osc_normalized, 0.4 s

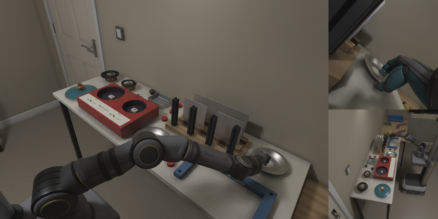R 661 -380 911, 45 -14 -88, 85 -26 47, 26, tips 12 20 104, 18 59 105, 3 59 106. Base. Camera -10 -416 1543, 65 51 -56, 63 -77 2

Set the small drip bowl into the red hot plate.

[0.049, -0.012, -0.046, 0.000, 0.000, 0.000, 0.33, 0.000, 0.000, 0.000, 0.000, 0.000, 0.000, 0.000, 0.000, 0.000, 0.000, 0.000, 0.000]
